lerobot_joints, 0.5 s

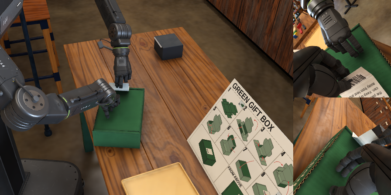R joints 46 33 -85 88 76 -38 -46, 418 -34 870, 7 0 -100, -1 100 0, 25, tips 13 21 104, 20 59 105, 5 58 105, -8 34 56, -18 33 50. L joints 59 40 -95 94 82 -34 -32, 447 71 920, 1 1 -100, -18 98 1, 0, tips 13 -34 104, 22 -41 105, 6 -43 104, -9 -36 47, -18 -35 43. Torso joints 892. Base. Camera 604 -988 1759, -4 76 -64, 100 7 3
{"right_j1.pos": 45.6, "right_j2.pos": 33.1, "right_j3.pos": -85.4, "right_j4.pos": 88.5, "right_j5.pos": 76.4, "right_j6.pos": -38.2, "right_j7.pos": -46.1, "right_grip.pos": 31, "right_thumb_x.pos": 12.9, "right_thumb_y.pos": 21.2, "right_thumb_z.pos": 104.4, "right_index_x.pos": 20.2, "right_index_y.pos": 58.9, "right_index_z.pos": 105.0, "right_middle_x.pos": 5.1, "right_middle_y.pos": 58.1, "right_middle_z.pos": 105.3, "right_ring_x.pos": -8.3, "right_ring_y.pos": 33.6, "right_ring_z.pos": 55.5, "right_little_x.pos": -18.0, "right_little_y.pos": 33.0, "right_little_z.pos": 50.2, "left_j1.pos": 59.0, "left_j2.pos": 40.1, "left_j3.pos": -95.0, "left_j4.pos": 94.2, "left_j5.pos": 82.3, "left_j6.pos": -34.2, "left_j7.pos": -31.8, "left_grip.pos": 0, "left_thumb_x.pos": 13.0, "left_thumb_y.pos": -34.4, "left_thumb_z.pos": 103.6, "left_index_x.pos": 21.7, "left_index_y.pos": -41.2, "left_index_z.pos": 104.8, "left_middle_x.pos": 6.4, "left_middle_y.pos": -43.4, "left_middle_z.pos": 104.1, "left_ring_x.pos": -8.8, "left_ring_y.pos": -35.8, "left_ring_z.pos": 46.6, "left_little_x.pos": -18.5, "left_little_y.pos": -35.4, "left_little_z.pos": 42.5, "t1.pos": 891.7, "forward.pos": 0.0, "left.pos": 0.0, "turn_left.pos": 0.0}

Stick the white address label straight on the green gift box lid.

{"right_j1.pos": 45.5, "right_j2.pos": 33.0, "right_j3.pos": -85.4, "right_j4.pos": 88.2, "right_j5.pos": 76.7, "right_j6.pos": -38.0, "right_j7.pos": -46.7, "right_grip.pos": 32, "right_thumb_x.pos": 12.5, "right_thumb_y.pos": 22.1, "right_thumb_z.pos": 104.4, "right_index_x.pos": 20.2, "right_index_y.pos": 61.1, "right_index_z.pos": 105.9, "right_middle_x.pos": 5.1, "right_middle_y.pos": 58.9, "right_middle_z.pos": 105.5, "right_ring_x.pos": -8.3, "right_ring_y.pos": 33.6, "right_ring_z.pos": 55.6, "right_little_x.pos": -17.8, "right_little_y.pos": 33.0, "right_little_z.pos": 50.2, "left_j1.pos": 62.4, "left_j2.pos": 44.3, "left_j3.pos": -94.3, "left_j4.pos": 100.3, "left_j5.pos": 83.0, "left_j6.pos": -37.2, "left_j7.pos": -29.6, "left_grip.pos": 0, "left_thumb_x.pos": 17.0, "left_thumb_y.pos": -52.5, "left_thumb_z.pos": 95.7, "left_index_x.pos": 17.2, "left_index_y.pos": -31.9, "left_index_z.pos": 100.4, "left_middle_x.pos": 4.7, "left_middle_y.pos": -35.2, "left_middle_z.pos": 99.7, "left_ring_x.pos": -8.5, "left_ring_y.pos": -35.6, "left_ring_z.pos": 46.8, "left_little_x.pos": -18.0, "left_little_y.pos": -34.9, "left_little_z.pos": 42.9, "t1.pos": 891.6, "forward.pos": 0.0, "left.pos": -0.2, "turn_left.pos": 0.0}
